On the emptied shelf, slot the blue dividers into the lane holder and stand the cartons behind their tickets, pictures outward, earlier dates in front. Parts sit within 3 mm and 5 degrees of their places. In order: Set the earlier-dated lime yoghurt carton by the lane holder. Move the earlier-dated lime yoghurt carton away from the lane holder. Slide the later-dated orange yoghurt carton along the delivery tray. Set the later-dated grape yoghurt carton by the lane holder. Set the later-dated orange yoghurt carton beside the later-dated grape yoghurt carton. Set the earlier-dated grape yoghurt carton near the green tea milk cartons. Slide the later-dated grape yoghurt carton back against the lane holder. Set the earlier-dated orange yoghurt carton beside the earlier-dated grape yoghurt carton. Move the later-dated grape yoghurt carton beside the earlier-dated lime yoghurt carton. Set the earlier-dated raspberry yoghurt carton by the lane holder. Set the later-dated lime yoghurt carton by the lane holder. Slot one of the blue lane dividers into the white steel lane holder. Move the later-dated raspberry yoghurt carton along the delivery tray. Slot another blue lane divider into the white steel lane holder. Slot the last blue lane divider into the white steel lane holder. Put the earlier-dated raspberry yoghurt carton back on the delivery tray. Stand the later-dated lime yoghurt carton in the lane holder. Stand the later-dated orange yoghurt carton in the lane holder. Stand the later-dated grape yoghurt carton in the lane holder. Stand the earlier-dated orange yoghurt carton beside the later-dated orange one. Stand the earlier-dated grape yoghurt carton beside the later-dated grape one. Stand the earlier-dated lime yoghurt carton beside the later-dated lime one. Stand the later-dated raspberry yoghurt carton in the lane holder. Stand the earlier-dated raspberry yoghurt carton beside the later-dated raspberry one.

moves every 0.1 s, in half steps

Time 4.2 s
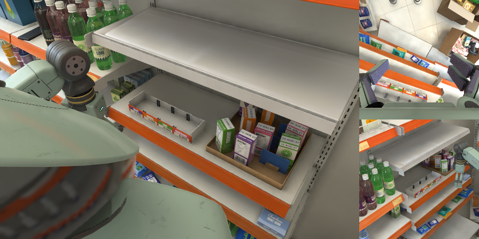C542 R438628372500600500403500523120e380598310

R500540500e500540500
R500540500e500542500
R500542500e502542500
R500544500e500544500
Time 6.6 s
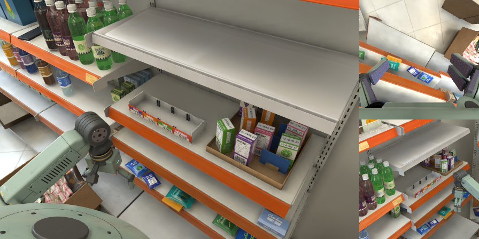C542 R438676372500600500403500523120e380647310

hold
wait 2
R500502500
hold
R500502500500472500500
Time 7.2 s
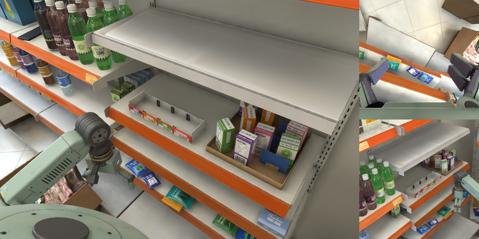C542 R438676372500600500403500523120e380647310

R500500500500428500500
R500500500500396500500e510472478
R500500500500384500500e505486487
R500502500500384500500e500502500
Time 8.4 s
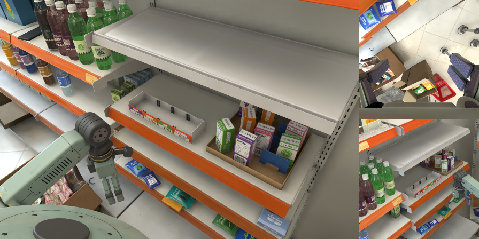C542 R438676372500600500545500411120e382643307

R528488511513450497500e499502510
R547476518523480498500e502500517
R562466524530488495500e505496520
R572458524535488492500e507490520
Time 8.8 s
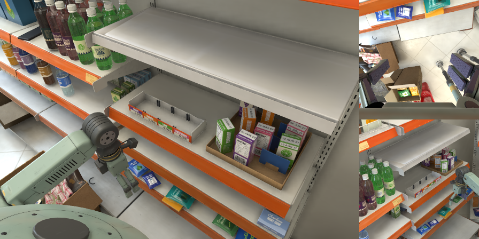C542 R446672376501599515567510426120e383642310

R577456523534490488460e505504538
R577452522535492484460e504508540
R579452520534492482460e507498531
R580450516534492480460e510490525
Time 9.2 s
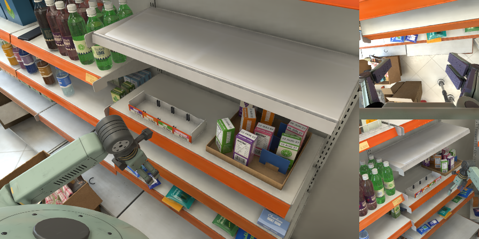C542 R462662380508592538573520435110e384641317

R581448514533494477460e510504544
R580448510529498474462e510508544
R581446508528500472500
R580446502526500471500
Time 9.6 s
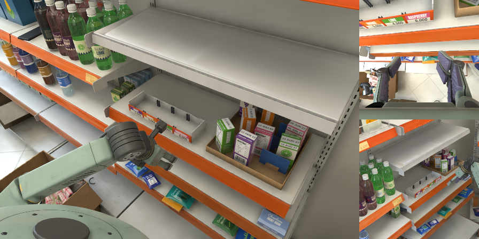C542 R479652382521580557579521442074e387640324

R582444500526502470500e513502538
R580444495524504469500e515512555
R578444493521508466500
R575444488519508466500
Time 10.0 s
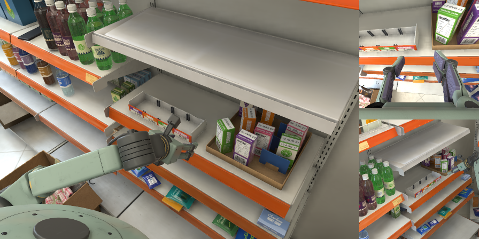C542 R495640382539562568581513443064e390640332

R574446486517510467500
R566452484516510471500
R556458483513512474500
R534474488506508483500
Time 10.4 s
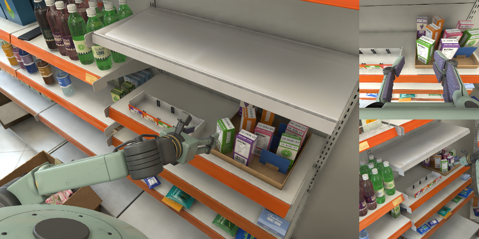C542 R509630378554545571579502438064e393639336

hold
hold
hold
hold
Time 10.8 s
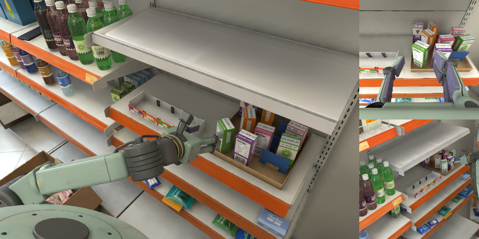C542 R511628378557543570578500437064e393639337

R500500502
R500502506502506499500
R503504511503514497500
R503508519505524497500
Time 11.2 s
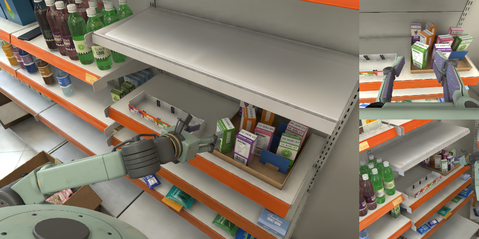C542 R511629379562541567574500432064e392642338

R504508524505530495497
R505510528506534493500
R507510529504534493500
R507512529503534495500
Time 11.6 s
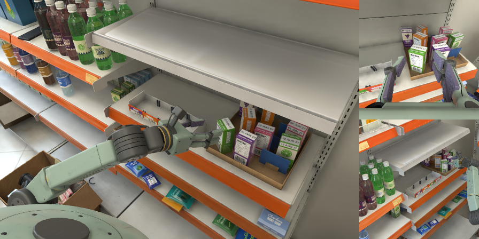C542 R512631385578536552555500417061e391659347

R509512529503534495500
R513514530504534493500
R515516529504532493500
R517514523503524495500
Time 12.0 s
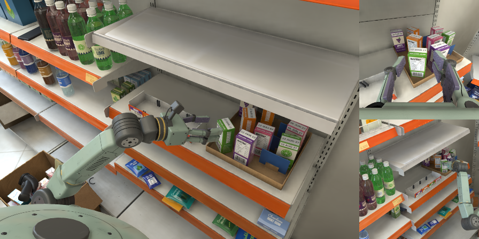C542 R515634391589531533535500406061e395676357

R514512518501518496500
R510506511
hold
hold
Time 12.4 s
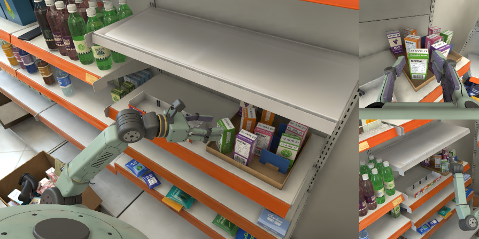C542 R517635392591530528529500404061e399681361

hold
R501502502500502500500
R507506506502504499500
R518514509
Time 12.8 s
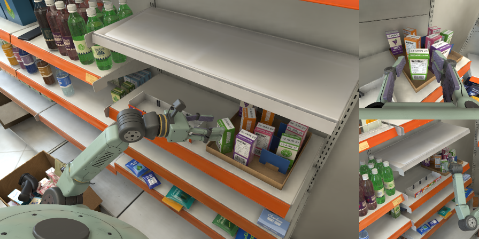C542 R518636393592529527528501404061e399681361

R530518512500502500500
R534518511
R534518511
R525514506
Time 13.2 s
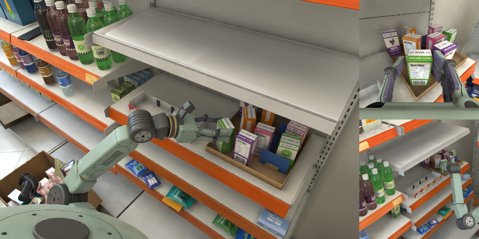C542 R524639395592530526527500404061e402682364

R516508504
R506504501
hold
hold
R500500500500500500488
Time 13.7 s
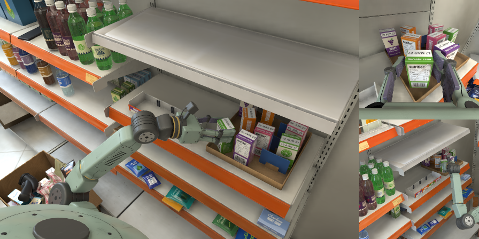C542 R526640396592529526527500404061e403682365

hold
hold
hold
R500496500
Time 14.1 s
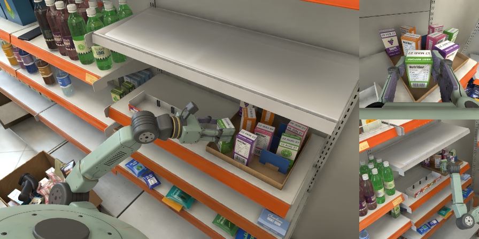C542 R526640396592529526527500404051e403682365

R500484500
R500468502
R499464504
R500468506500500498500
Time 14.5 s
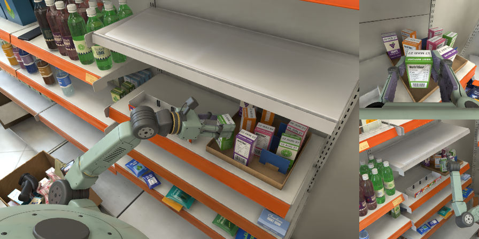C542 R526636396592530526527500404051e404678366

R500480506
hold
hold
hold
